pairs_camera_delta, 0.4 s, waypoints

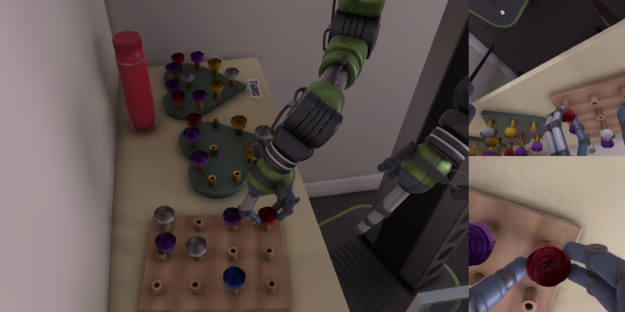R 65 117 845, 0 70 71, 91 -29 29, 31, tips 0 -24 145, 12 23 146, -12 24 146. L 249 71 743, -36 48 80, -51 61 -61, 126, tips 0 75 145, 12 -74 147, -12 -74 147. Base. Camera 744, 0 -70 -71

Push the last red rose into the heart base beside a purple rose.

R: position x=-1 y=-15 z=-14 grip=-17 thumb thumb_x=+0 thumb_y=+5 thumb_z=-1 index index_x=+0 index_y=-4 index_z=-1 middle middle_x=+0 middle_y=-3 middle_z=-1 | L: position x=+0 y=+0 z=+0 | base forward=+0 left=+0 turn_left=+0.0
